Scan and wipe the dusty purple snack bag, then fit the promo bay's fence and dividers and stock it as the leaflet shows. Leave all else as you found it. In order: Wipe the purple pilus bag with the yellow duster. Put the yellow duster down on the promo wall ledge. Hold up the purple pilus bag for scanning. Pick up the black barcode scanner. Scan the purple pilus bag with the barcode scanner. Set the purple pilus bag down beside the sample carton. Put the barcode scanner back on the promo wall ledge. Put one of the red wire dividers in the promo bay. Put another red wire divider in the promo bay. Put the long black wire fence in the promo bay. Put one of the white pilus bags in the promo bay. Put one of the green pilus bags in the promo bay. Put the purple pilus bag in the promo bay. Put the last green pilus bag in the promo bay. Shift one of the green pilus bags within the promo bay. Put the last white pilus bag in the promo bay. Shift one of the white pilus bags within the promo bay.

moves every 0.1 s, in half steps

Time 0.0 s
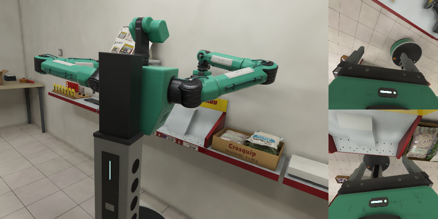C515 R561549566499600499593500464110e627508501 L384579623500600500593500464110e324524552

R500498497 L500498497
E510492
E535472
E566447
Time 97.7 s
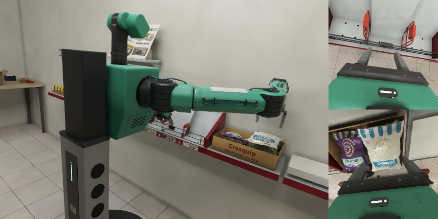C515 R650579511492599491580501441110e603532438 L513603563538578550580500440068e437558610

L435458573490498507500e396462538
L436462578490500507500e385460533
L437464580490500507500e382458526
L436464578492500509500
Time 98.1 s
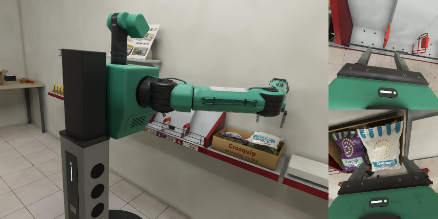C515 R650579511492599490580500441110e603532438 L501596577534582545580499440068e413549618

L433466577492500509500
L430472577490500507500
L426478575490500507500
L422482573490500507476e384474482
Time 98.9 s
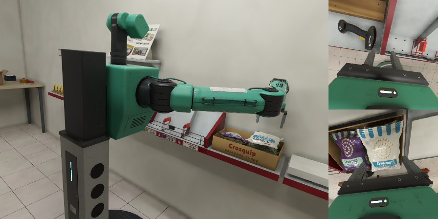C515 R650579511492599490580500441110e603533438 L467588610524592532580500440044e363540611

L409508558489498508500
R497498500 L409510558489498508500
L410510557490500507500
L412508553492500506500
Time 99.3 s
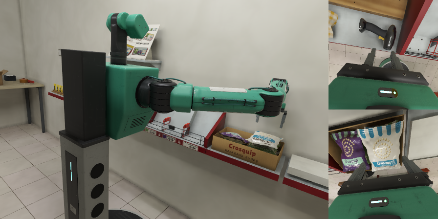C515 R650579511492599490580500441110e603532439 L448590623519595525580499440044e345539600

L428506544495500506500
L450504530496500505500
L475502514
L491500504498500501500
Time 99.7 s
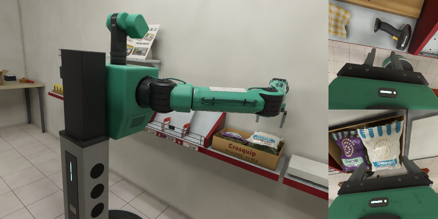C515 R650579511493599490580500441110e603532439 L437591630516596521580500440044e338538595

hold
hold
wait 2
L500498497
hold
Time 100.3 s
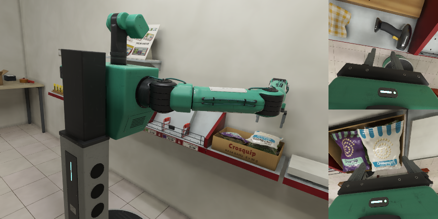C515 R650579511493599490580500441110e603532439 L437591630516597521580500440044e338538595

hold
hold
R502518503
R506542508500502500500
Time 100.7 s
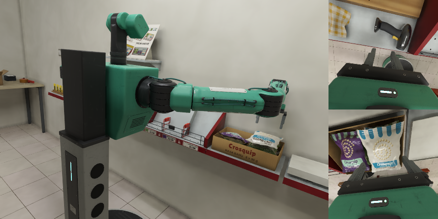C515 R651582511492599490580500440110e603533439 L437591630516597521580500440044e338538595

R511568512500504500500
R514584515
R512582513502502499500
R507568510502502499500
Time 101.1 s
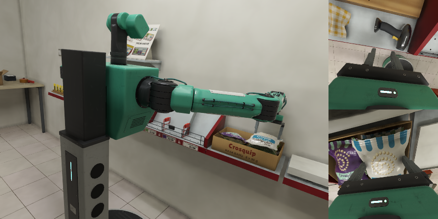C515 R653597514492599490579500439110e603539444 L437591630516597521580500440044e338538595

R502558503e499518516
R500554500
R499548498
R499542498
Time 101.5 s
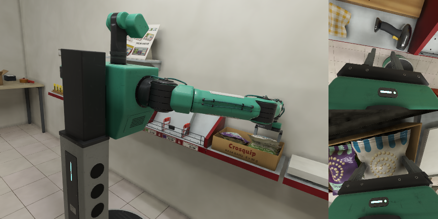C515 R654609515492599491579500438109e603543445 L437591630516597521580500440044e338538595

R500528497
R499514496500500500490
R498508494500500500490
R498506494500500500490
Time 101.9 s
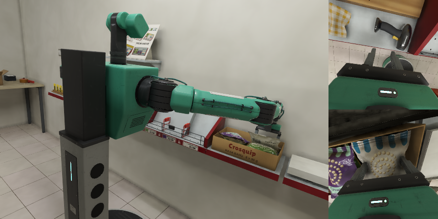C515 R654611515493599491579500438091e603544446 L437591630516597521580500440044e338538595

R498506494500500500490
R498506494498500501490
R498506494498500501490
R498506497500500500490
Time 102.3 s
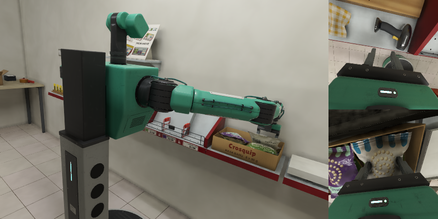C515 R654611515492599491579500438074e603544446 L437591630516597521580500440044e338538595

R499506496500500500490
R498506494500500500490
R498506494498500501490
R498506494498500501490
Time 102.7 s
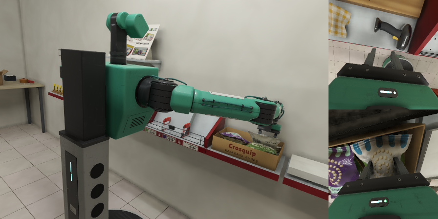C515 R654611515492599491579500438058e603544446 L437591630516597521580500440044e338538595

R498506497500500500490
R496506495500500500490
R498506494500500500490
R498506494498500501490
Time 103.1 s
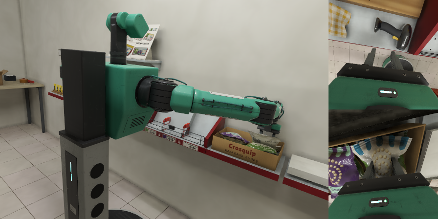C515 R654611515493599491579500438044e603544446 L437591630516597521580500440044e338538595

R498506494498500501490
R499506496500500500490
R498506494500500500490
R498506494498500501490
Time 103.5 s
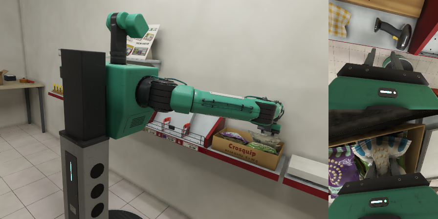C515 R654611515493599491579500438031e603544446 L437591630516597521580500440044e338538595

R498506494498500501490
R496506495500500500490
R498506494500500500490
R498506494498500501490
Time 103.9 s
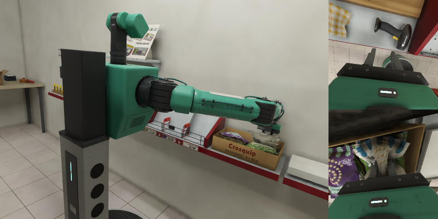C515 R654611515493599491579500439025e603544446 L437591630516597521580500440044e338538595

R498506494498500501490
R496506495500500500490
R498506494500500500490
R498504494498500501492
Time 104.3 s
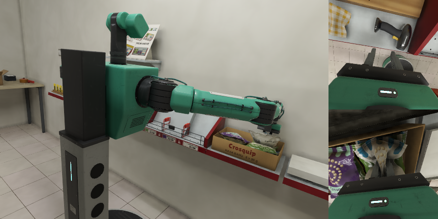C515 R654611515493599491579500439015e603544446 L437591630516597521580500440044e338538595

R498490494498502501492
R495474494500500500493
R494456492500500500493
R494444492500500500494
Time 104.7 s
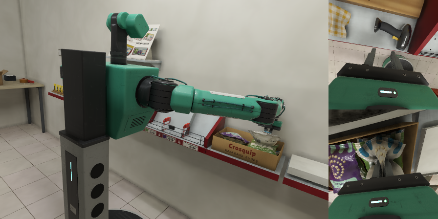C515 R654606515493599491579500438011e603543444 L437591630516597521580500440044e338538595

R494436492500500500494e502474496
R493436490500500500495e501472492
R491444492500500500495 Le504496505
R491458492498500501495
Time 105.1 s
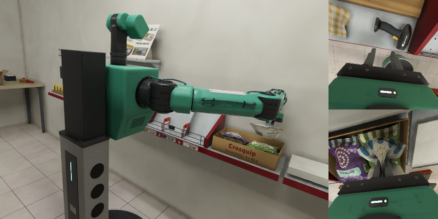C515 R652592513493599490579500439009e603537441 L437591630516597521580500440044e338538595

R494474495500500500495
hold
R499496498
hold
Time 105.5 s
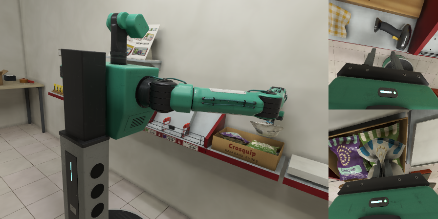C515 R652591513493599490579500439010e603536440 L437591630516597521580500440044e338537595

hold
hold
hold
R496496498
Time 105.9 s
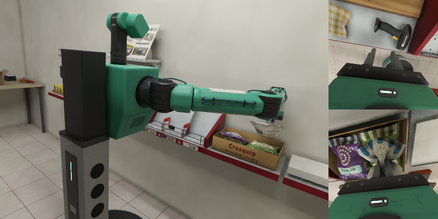C515 R652591513493599490579500439010e603536440 L437591630516597521580500440044e338537595

R483482500505500496500
R466466505513500490500
R442452516522500486500
R423450527527500482500
